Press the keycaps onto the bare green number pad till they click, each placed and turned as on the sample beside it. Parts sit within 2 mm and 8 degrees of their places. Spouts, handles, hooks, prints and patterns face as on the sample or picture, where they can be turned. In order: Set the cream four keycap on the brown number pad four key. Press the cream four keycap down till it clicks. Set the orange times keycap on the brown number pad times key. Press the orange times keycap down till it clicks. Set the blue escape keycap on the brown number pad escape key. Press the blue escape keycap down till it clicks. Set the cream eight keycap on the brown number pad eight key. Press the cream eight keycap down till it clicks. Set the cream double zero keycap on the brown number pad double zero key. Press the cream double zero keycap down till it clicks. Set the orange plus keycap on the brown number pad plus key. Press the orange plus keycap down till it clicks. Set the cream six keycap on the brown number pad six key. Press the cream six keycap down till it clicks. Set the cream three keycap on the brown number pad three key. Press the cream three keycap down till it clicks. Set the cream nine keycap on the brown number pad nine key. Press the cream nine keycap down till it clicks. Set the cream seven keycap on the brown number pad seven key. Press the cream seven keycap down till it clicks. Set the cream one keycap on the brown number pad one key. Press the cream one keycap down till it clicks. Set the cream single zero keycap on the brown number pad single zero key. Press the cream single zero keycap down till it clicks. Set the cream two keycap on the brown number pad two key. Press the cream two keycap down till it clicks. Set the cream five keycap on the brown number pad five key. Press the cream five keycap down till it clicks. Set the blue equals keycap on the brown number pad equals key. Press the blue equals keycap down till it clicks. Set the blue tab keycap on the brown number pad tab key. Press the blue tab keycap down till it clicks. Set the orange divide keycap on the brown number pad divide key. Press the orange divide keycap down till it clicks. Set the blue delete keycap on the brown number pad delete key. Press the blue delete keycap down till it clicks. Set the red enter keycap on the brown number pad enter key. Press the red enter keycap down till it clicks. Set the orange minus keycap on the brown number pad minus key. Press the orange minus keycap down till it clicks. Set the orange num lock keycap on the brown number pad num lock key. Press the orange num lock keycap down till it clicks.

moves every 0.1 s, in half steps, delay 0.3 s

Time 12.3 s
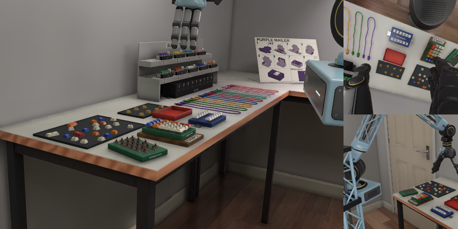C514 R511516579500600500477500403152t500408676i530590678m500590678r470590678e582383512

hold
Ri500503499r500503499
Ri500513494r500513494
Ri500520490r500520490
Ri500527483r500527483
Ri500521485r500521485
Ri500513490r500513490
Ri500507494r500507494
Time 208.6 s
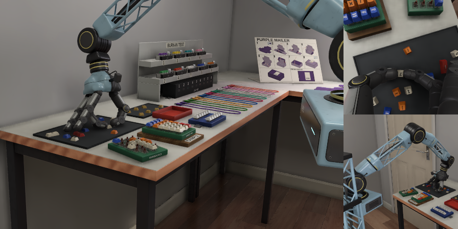C514 R450583540522593470424497435011t500482657i530622660m500516660r470626655e522450527

Ri500498501m500498498r500494506
R500508498t500502500i500499501m500497499r500493507
R500512498t500502500i500501499
R500520498
R500528498r500492507
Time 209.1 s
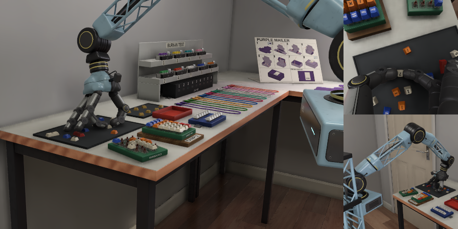C514 R450583540522593470424497435011t500481657i530617663m500515660r470626656e522450527

R500532498i500497502
R500534498
R500532498i500495503
R500530498
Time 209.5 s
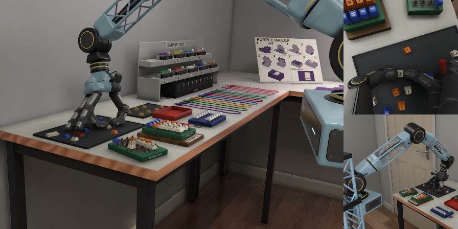C514 R450583540520593470424496435011t500481657i530618663m500515660r470625657e522450527

R500526498
R500522498
R500518498
R500516498
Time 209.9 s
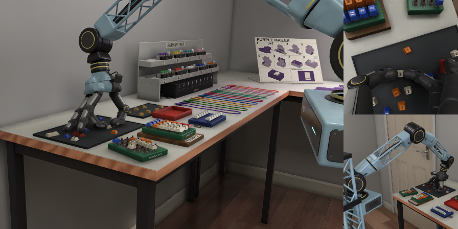C514 R450583540520594471424496435011t500481656i530612666m500516659r470625657e522450527

R500512498
R500510498
R502506498
R502504498
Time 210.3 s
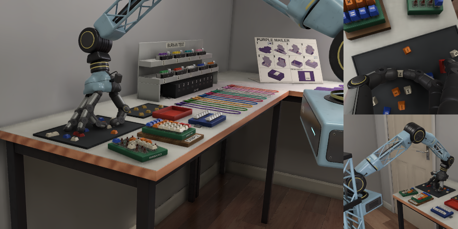C514 R450583540520593470424496435011t500481657i530612666m500515660r470625657e522449527

R502502498
R502498498
R502492500
R502488500
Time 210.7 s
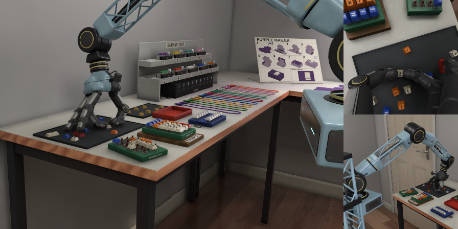C514 R450582539521593470424496435010t500481658i530612666m500515660r470624658e522449527

R502484500
R502484500
R500488500
R500494500
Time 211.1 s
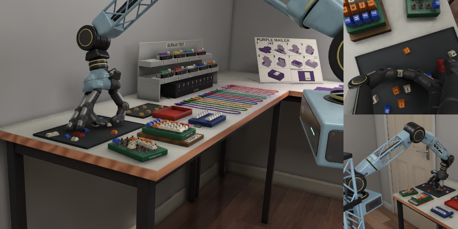C514 R450580539523593471424498435010t500481658i530612666m500515660r470618663e522448526

hold
hold
R503486486t500502499i500499501
R510472469
R523470438500496500500
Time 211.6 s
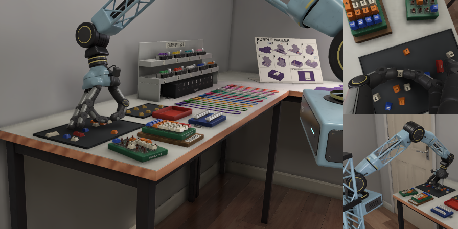C514 R450578539524593471424499435010t500481658i530612666m500515660r470616664e522448525

R534482411
R538492397500494498500
R538494395502494498500
R540494397502494498500
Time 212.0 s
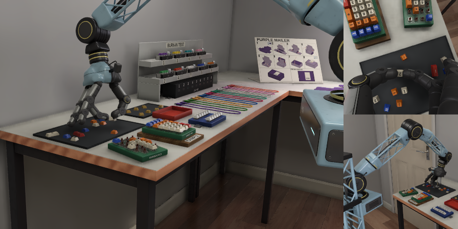C514 R452574533524593471424499435010t500481658i530611667m500515660r470616664e524442522

R538494395500494498500
R538494397500494498500
R539496399500494498500
R535500409
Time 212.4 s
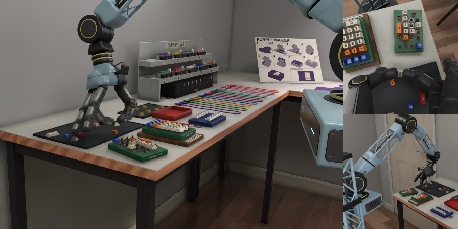C514 R461573509526593474427501431010t500481658i530611667m500515660r470616664e527429511

R528504424500496500500
R518512450
R510514473
R503512492
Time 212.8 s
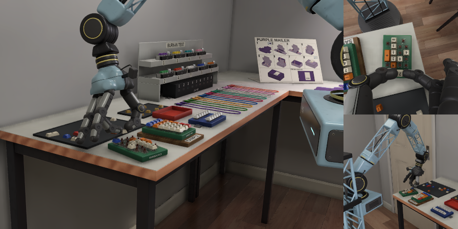C514 R468572491527593475430502429010t500481658i530611667m500515660r470616664e528424504

hold
hold
hold
R500500500
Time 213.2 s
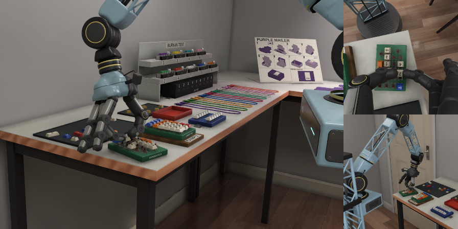C514 R471575484528593476431502428010t500481658i530611667m500515660r470616664e528423501

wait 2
R502506498
R502512496500498498500
R502514498
R500510500
hold
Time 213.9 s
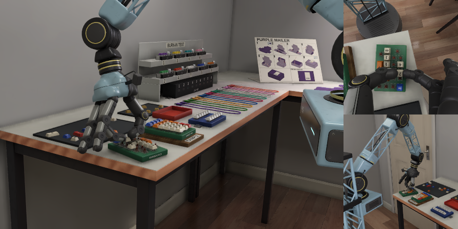C514 R471575484528593475431501428010t500481658i530611667m500515660r470616664e528424502

R500504500
hold
hold
hold
